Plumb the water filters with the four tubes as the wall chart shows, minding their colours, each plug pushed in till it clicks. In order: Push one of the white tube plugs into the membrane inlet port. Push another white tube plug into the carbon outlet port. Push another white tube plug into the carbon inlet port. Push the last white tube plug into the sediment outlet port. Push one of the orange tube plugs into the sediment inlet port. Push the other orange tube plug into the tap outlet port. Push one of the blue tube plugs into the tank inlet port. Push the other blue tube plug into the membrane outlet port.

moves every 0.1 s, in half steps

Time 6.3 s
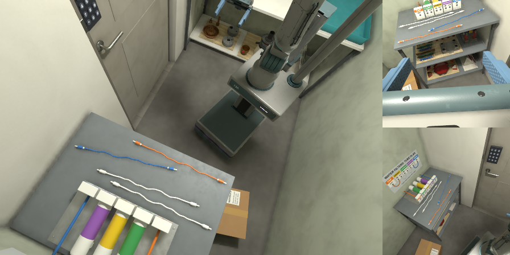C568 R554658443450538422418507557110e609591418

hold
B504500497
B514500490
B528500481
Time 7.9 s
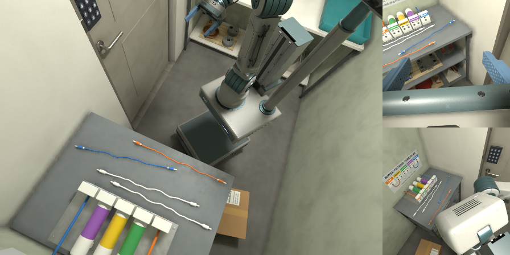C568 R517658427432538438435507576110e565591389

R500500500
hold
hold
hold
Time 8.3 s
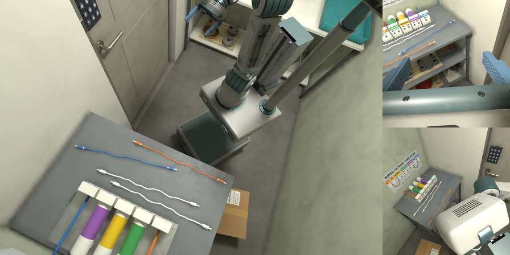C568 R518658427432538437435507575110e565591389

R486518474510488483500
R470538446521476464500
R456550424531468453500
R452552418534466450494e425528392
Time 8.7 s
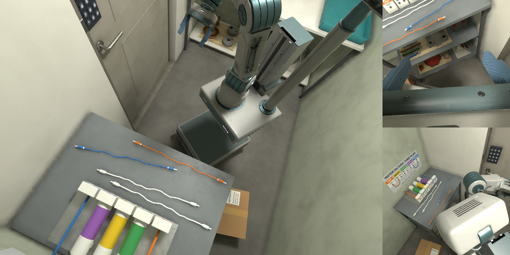C568 R511666415457564436425514564110e554593377

R450552417538466452500e432540380
R449550419543466454494e440552373
R447548420545466459500
R444544421546468464493
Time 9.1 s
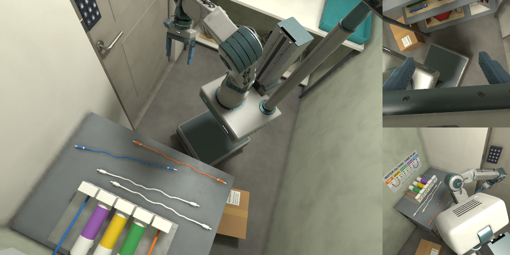C568 R500677397498590456416522550091e542604350

R441540424546468468500
R439538423546468473494
R436536424546468477500
R434534425544468481494
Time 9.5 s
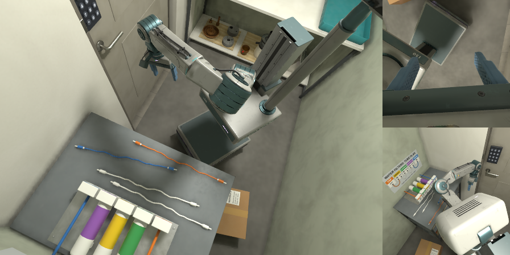C568 R487686380523597493410524537079e537621326

R432534424543466485500
R430534423543464489494e495588431
R430532423541464493500e497588439
R428532422537462495494e497582450
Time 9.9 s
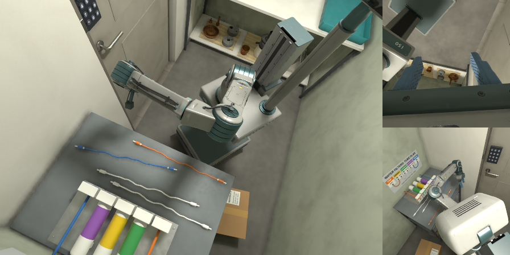C568 R472693363528591530404523519067e537640311

R425530423535460496500e497576459
R424532421533460500494e496572467
R425534419530458503500e497570472
R425534419527456504493
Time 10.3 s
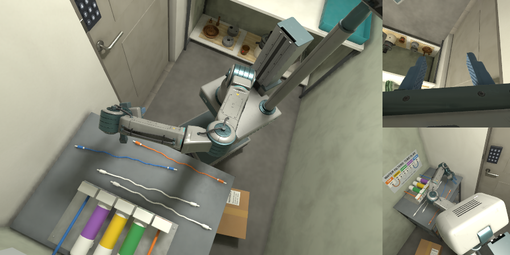C568 R456701345514580558402521494054e536656304

R424534416524454505500
R425536414521454507494
R427540411515452509500
R428542409513448510494e502556486
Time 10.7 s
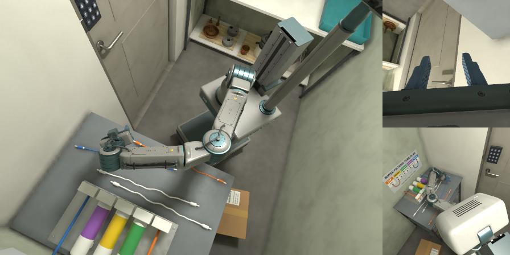C568 R443709329491571570407520468048e535668301

R431544406509446509500
R437548404505444509494
R444552403498442510500
R451556402491440509500
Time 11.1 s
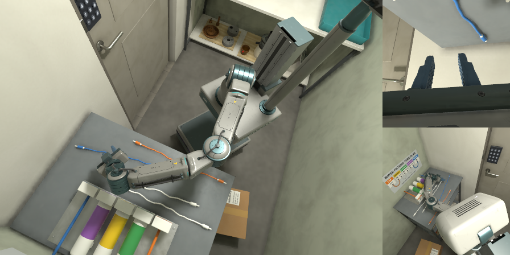C568 R430720308459567562427517434036e537677298

R463556410488442507500
R473554421484444506500
R486548436480450504500e532486488
R495538449479460501500
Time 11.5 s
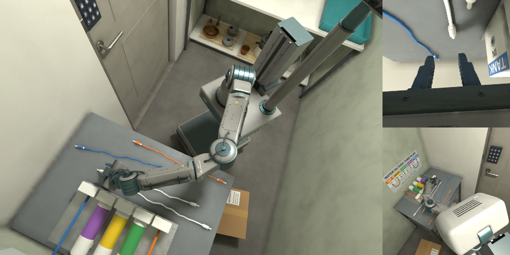C568 R424734289436571529462504408036e544677296

R499520473487478500500
R499504493495492502500
R499500502
hold
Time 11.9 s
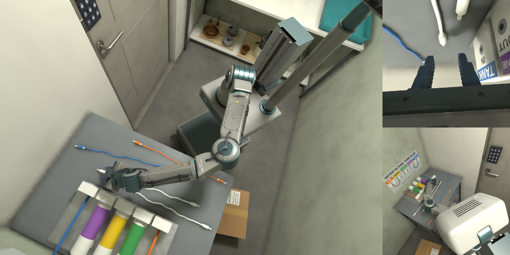C568 R424735286434572522468500405036e546675295

hold
hold
R487522509498500499500
R475542517
R469550519499502497500
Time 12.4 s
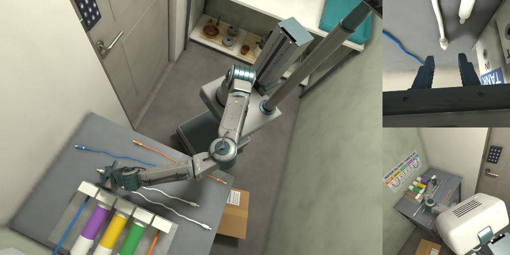C568 R421740288434572522468499405036e543677296

R476546513
R481538509
R484530506
R492514503
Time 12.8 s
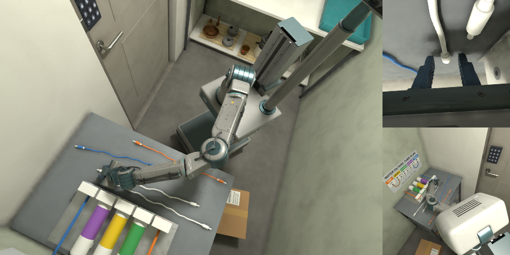C568 R417749290435573522467500405036e537682298

hold
R499500502
hold
R499500502500500500464
hold
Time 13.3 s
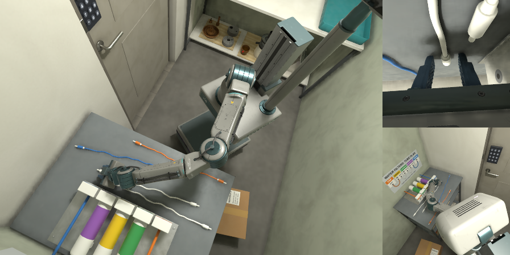C568 R417749290435573522468500405035e537682298

hold
hold
hold
hold
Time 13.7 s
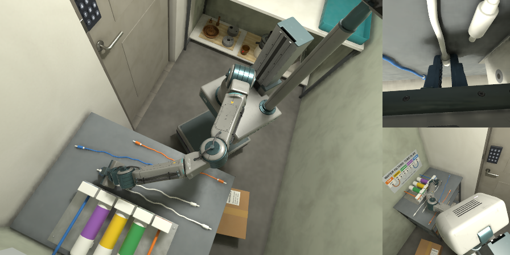C568 R416749291435573522467500405013e537682298

R506472496500492500500
R514446493500484500500
R524444491500470500500
R527460490500456500500e517386517
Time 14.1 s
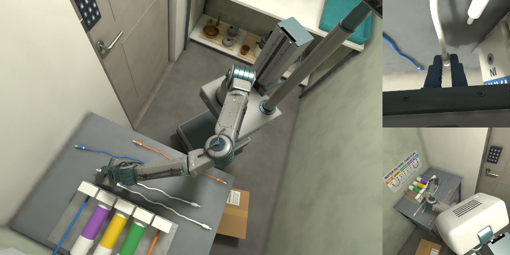C568 R418742290433573516476499403013e541670298

R529472489501450498500
R532478488501450498500
R535484487501452498500
R536488484503452499500
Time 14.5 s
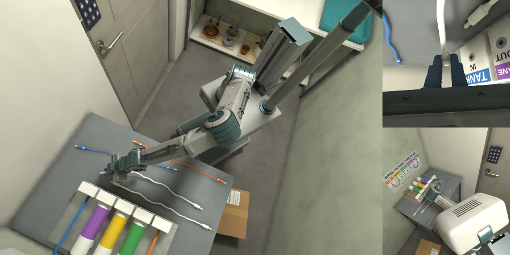C568 R426736287433573489516500401013e535641312

R536490479503450499500
R536492475500448500500
R534496474498446499500
R533500476499446497500
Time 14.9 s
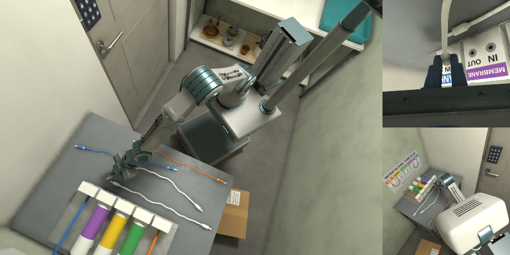C568 R434734282441573465552501414013e517626338

R531508477501448498500
R528514478501448498500
R522522477501448498500
R515524478501450498500
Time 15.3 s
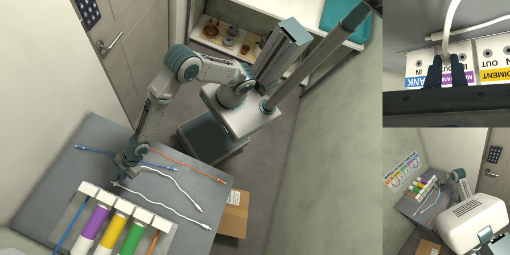C568 R440736277459573446580501440013e502629357

R508528477501462498500
R502530477499478497500
R499522484499490497500
R500510496
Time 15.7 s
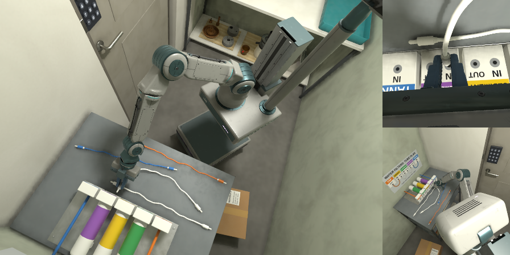C568 R441740272471573439590500457013e493638364

hold
hold
hold
R500502500
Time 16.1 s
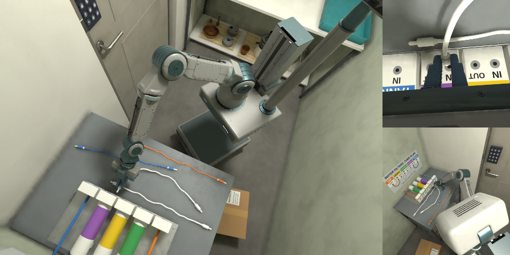C568 R441741272471573439590500457013e493638364

hold
R501502498
hold
hold
hold
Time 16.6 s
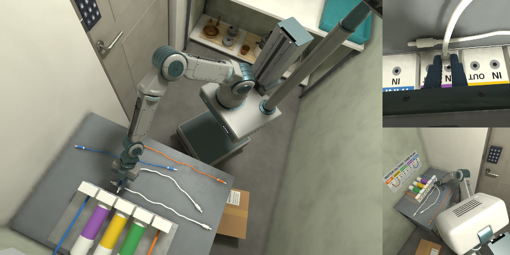C568 R441741272471573439590500457013e493639364

R497498492503496499500
R494496484503494499500
R492496483
R493498486500498500500
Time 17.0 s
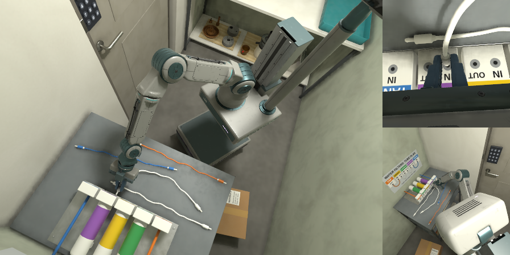C568 R440741269473574439591500459013e493640362

R495500487
R494500484
R491500482
R489500477
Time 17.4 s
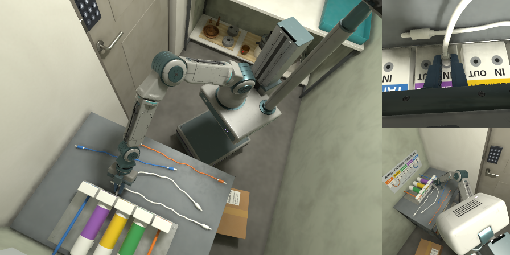C568 R439741267474575439592500460013e493641360

R489500477
R488500474
R490500478
R492500483
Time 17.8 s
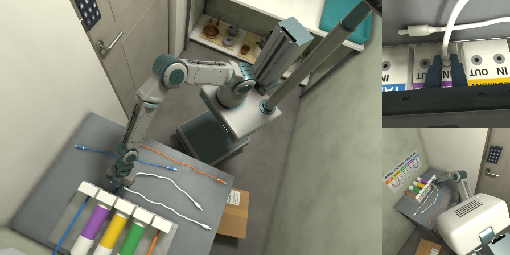C568 R439741265474576440592499460013e493642357

R497500492
R503500504
R502500505
hold
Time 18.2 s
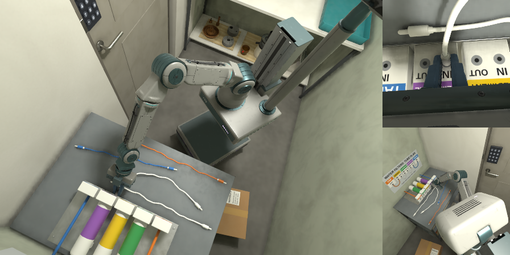C568 R439741265473574439591500460013e493641359

R502500505
hold
hold
R502500501
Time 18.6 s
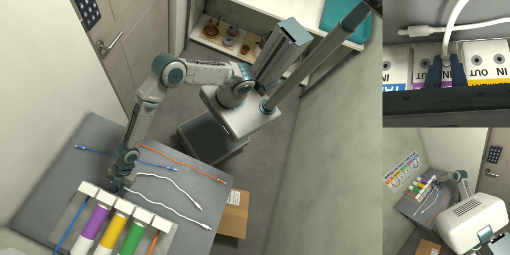C568 R439741265473574439592500460013e493642359

R501500498500500500514
hold
hold
hold
R503496504
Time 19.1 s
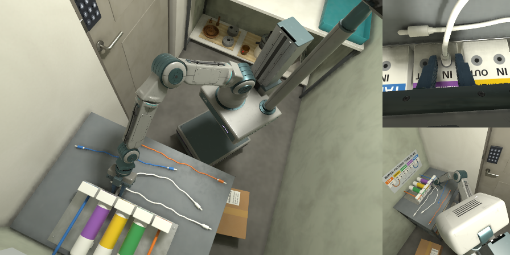C568 R439741265473574439592500460027e493642359

R516476512
R536456521500496500500
R563450521500482500500
R584458513503466499500
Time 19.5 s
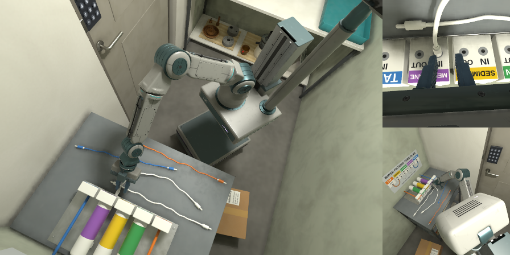C568 R447733269476574437594500465027e496634365

R596468503503458499500
R605476494500454500503
R607486488500454500500
R607494488501456498500
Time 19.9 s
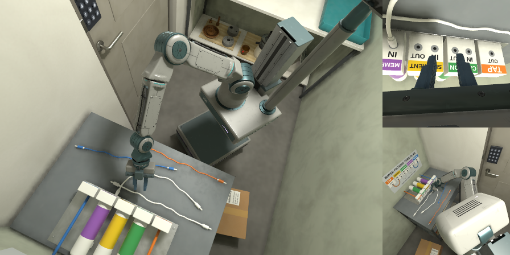C568 R468727269497575433600501496030e495632375

R609500484501458498500
R607504484500458500504
R606508481500458500500
R604512480499458497500
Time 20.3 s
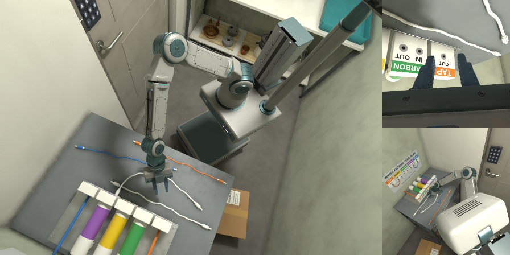C568 R491728265518575436596500527034e493635375

R603516477501456498500
R599520478501456498500
R590522478500456500500
R578524479500456500503
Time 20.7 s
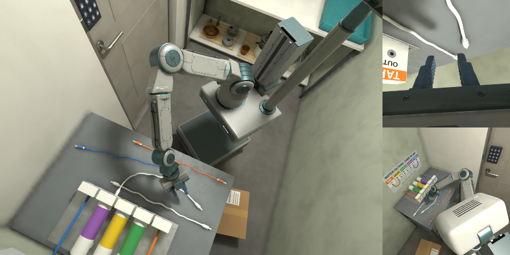C568 R513732261538574445582500557034e490642369

R565524479500466500500
R548524483500480500500
R526516492500490500500
R509506500
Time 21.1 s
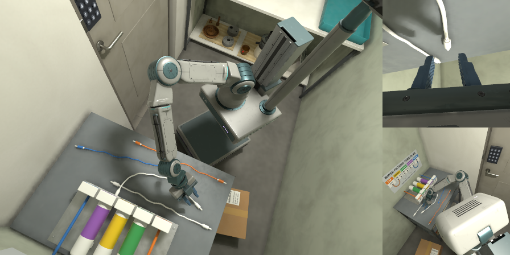C568 R523736258547574453571500571037e488648362

R500500500
hold
hold
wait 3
R500498500
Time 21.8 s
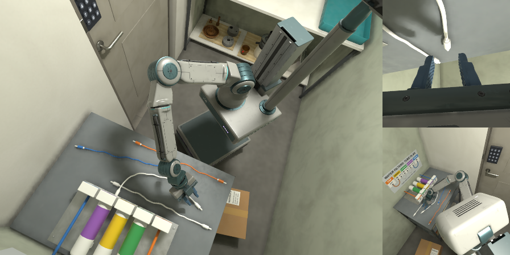C568 R523736258548574453570500571037e488649362

hold
hold
hold
R513516491
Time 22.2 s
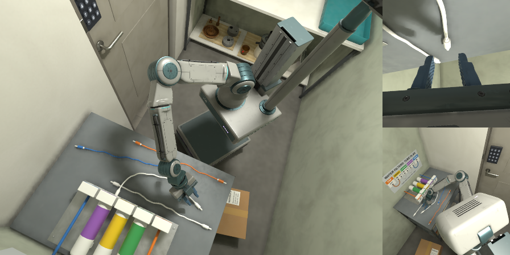C568 R523736258547574453571500571037e489648362

R525534481
R526542477
R521540479
R516534485
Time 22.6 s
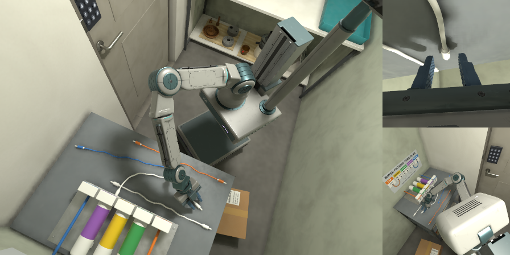C568 R529745253548574453570500571037e489653355

R511524490
R506514496
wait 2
R500498500500500500463
hold
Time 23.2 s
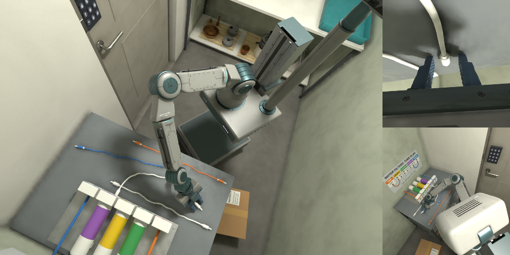C568 R530748252548574453571500571037e489655352

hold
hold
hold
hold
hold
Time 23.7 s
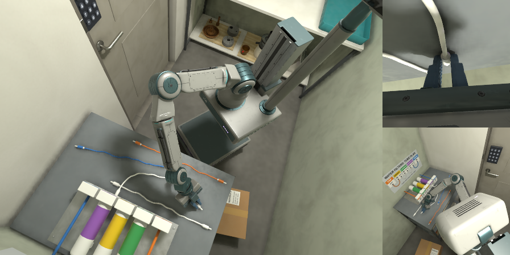C568 R530748252548574453571500571013e489655352

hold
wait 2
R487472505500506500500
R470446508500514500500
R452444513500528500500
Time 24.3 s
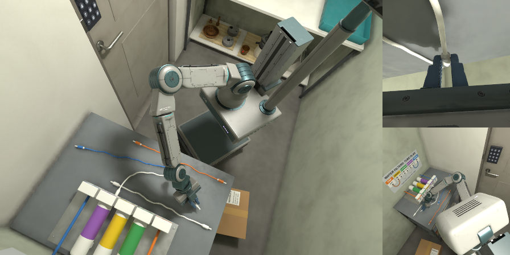C568 R526740253544574449576500565014e490650355

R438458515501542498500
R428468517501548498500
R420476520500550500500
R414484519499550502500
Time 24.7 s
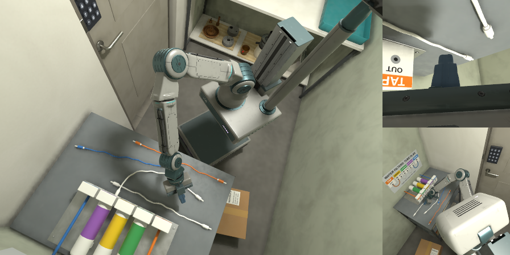C568 R509734257523575438594499534000e494637363

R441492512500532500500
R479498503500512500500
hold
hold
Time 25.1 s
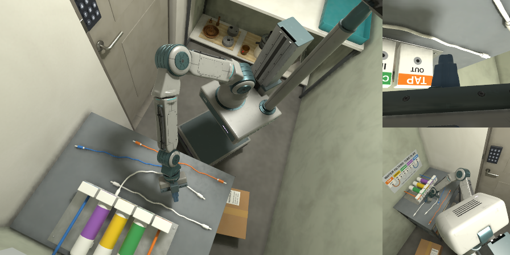C568 R504734258517575436597499524000e496634364

hold
R502498501500498500500
R508484506500486500500
R516474512500472500536
R527478522500464500500
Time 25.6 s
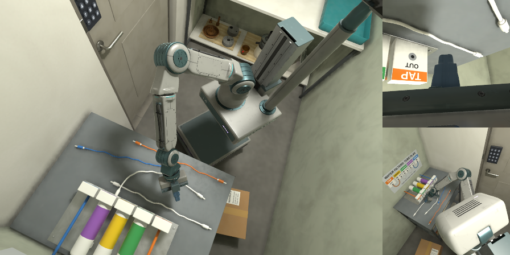C568 R506731259523575438594499534000e494635367

R537490524502458501500
R547504526502456501500
R549512527500456500500
R550518525500456500500
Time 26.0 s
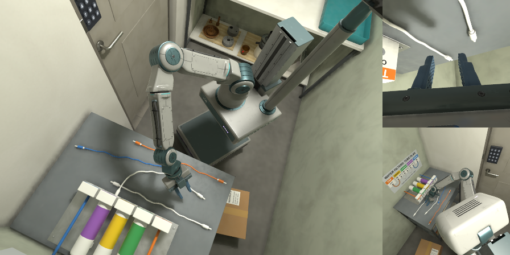C568 R515731265541575448578500562036e489642371

R547522522500456500500
R543526511500464500500
R537526502500476500500
R522518499502488501500
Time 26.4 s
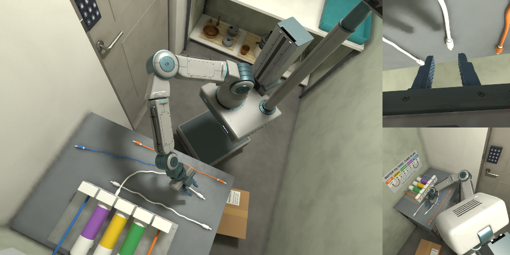C568 R524736268553575460559500580036e486650368

hold
hold
hold
hold
R515516492498498499500
